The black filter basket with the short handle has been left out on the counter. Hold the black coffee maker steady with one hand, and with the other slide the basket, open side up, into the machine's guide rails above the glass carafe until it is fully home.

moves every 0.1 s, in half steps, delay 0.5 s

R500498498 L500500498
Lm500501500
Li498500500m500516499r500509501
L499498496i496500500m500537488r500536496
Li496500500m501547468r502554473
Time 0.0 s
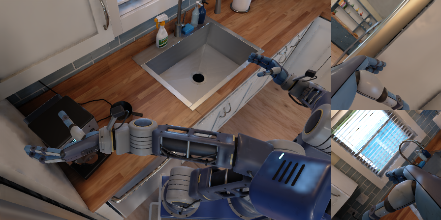C558 R588642387401485501500507600080t513490603i518589604m503590605r489590602e598607302 L438611303412483544545503589081t513510603i518411604m503411605r489410602e568618285

Li497500500m502536463r502545457
Lm501516472r502522462
Lm501504488r501504480
Lm500502494r500501493
Lm500501496r500499496
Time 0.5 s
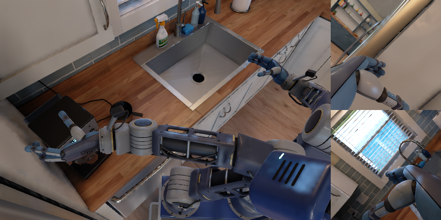C558 R588642387401485501500507600080t513490603i518589604m503590605r489590602e598607302 L438611303412483544545503589069t513510603i514411604m504447593r489446597e568618285

R499504496 L500504498m500500497r500499497
R499516496e500516500 L500516498r500499498e500516500
R500530498e500534500 L500530498e500534500
R500542498e500544500 L498544498e500542500
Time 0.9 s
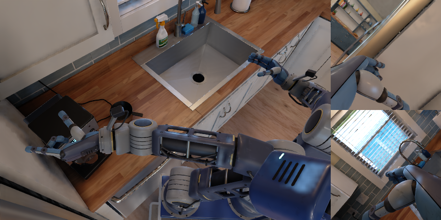C558 R588642387401485501500507600080t513490603i518589604m503590605r489590602e598607302 L438611303412483544545503589061t513511603i513411604m505463565r492467559e568618285

R498548498e501544504 L499550496e498542498
R498546498e501542504 L499548496e498542498
R500542498e502542502 L500544498e500542498
R500540498e502542500 L500542498e500542500
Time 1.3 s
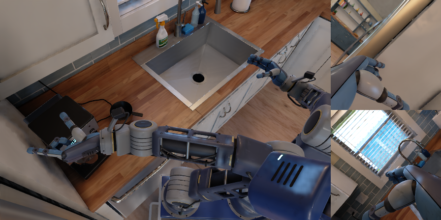C558 R588646387401484501500507600080t513490603i518589604m503590605r489590602e598610302 L438615303412483544545503589061t513511603i513411604m505463562r492466556e568621285

R500538498e500542498 L500540498e500542500
R500538496e500542500 L499538496e500542500
R499536496e498540498 L499536496e500542502
R498528498e495540493 L500528498e503542506
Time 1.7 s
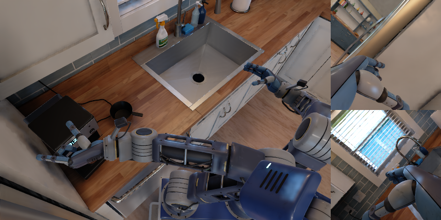C558 R587656387401484501500507600080t513490603i518589604m503590605r489590602e599620303 L438626303412483544545503589061t513511603i513411604m505463562r492466556e568631284

Re497524496 L500512498e503526504
hold
hold
hold
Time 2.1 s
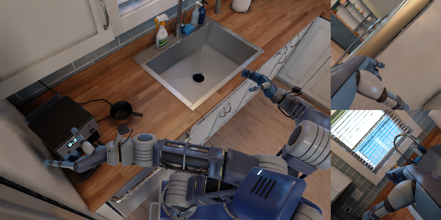C558 R587665387401484501500507600080t513490603i518589604m503590605r489590602e599629302 L438635303412483544545503589061t513511603i513411604m505463562r492466556e568640284

hold
L491506521511506495500t500496501i500504501
L484510548523512491500t500488501i500511501
L481514572532516486500t500489501i500514501
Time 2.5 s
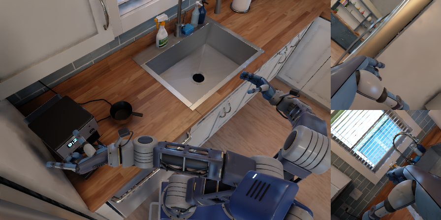C558 R587667387401485501500507600080t513490603i518589604m503590605r489590602e598632302 L438636303412483544545503589061t513511603i513411604m505463562r492466556e568643285

L481518588535520480500t500487500i500513500
L488520599535524476500t500489500i500512500
L497522604531526474500t500489500i500506500
L509526604526526471500t500494500i500505500
L520530603518526470500t500496500
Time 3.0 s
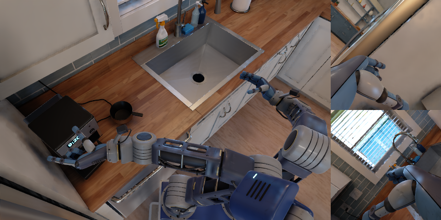C558 R587667387401485501500507600080t513490603i518589604m503590605r489590602e598632302 L436638311414482547550491586049t513503605i513419605m505463562r492466556e564641286

L528534600508526467500i500504500r500500499
L532540597500524466500t501487498i501515498m500500498r500500498
L533552591490518465500t500496500i500505500m500500499r500500499
L534564583482514464500t499501500i499497500m500500501
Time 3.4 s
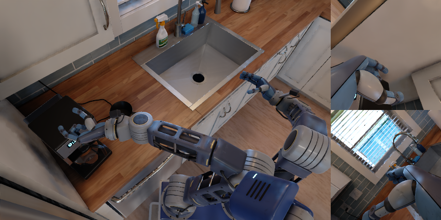C558 R587667387401485501500507600080t513490603i518589604m503590605r489590602e598632302 L435643333420484558559461571030t513490605i513432605m505463562r492466556e557637286

L533576575474508463500t499506501i499492501m500500501r500500501
L532582566470504464500m500500501
L533586560466500466500t500502500
L536588555461498469500
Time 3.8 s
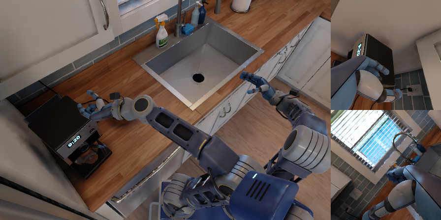C558 R587667387401485501500507600080t513490603i518589604m503590605r489590602e598632302 L441652356429500571558443558018t513483604i514441605m505463561r492466555e545634282

L538592551459496473500
L542594548458492479500
L547594544457488487500
L551592541457488493500
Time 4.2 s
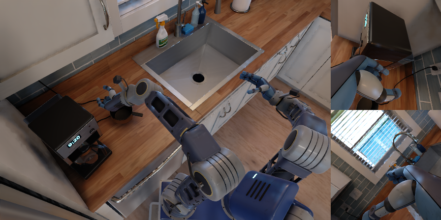C558 R587667387401485501500507600080t513490603i518589604m503590605r489590602e598632302 L449670373437533571545441567025t512487605i513435605m505463562r492466555e530631290

L554592539455488503500e433544619
L552590535456488511500
L545574526464490514500
L536552517472492513500
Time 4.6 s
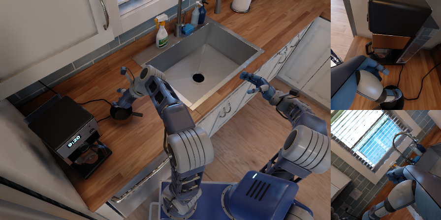C558 R587667387401485501500507600080t513490603i518589604m503590605r489590602e598632302 L458691383443564552531458585025t512487604i513435605m505463562r492466555e514632309

L521528509485496508500
hold
hold
hold
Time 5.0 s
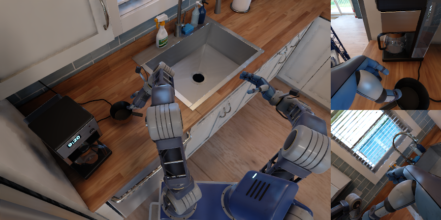C558 R587667387401485501500507600080t513490603i518589604m503590605r489590602e598632302 L469712391438575523524489597026t512487604i513435605m505463562r492466555e503643334

hold
hold
L499498496
hold
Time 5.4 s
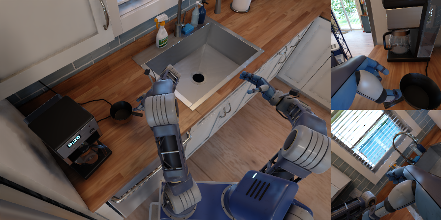C558 R587667387401485501500507600080t513490603i518589604m503590605r489590602e598632302 L473717393433573515521500598026t512487604i513435605m505463562r492466555e503647340

L499498496
hold
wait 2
L494518501
L489540507
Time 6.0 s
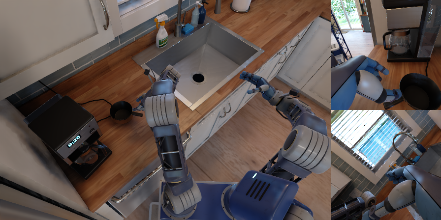C558 R587667387401485501500507600080t513490603i518589604m503590605r489590602e598632302 L473717392434573515521500598026t512487604i513435605m505463562r492466555e503647340

L487560506
L489568505t500494500i500505500
L492558501
L496542500i500505500
L500534498500500500500t500496499i500505499
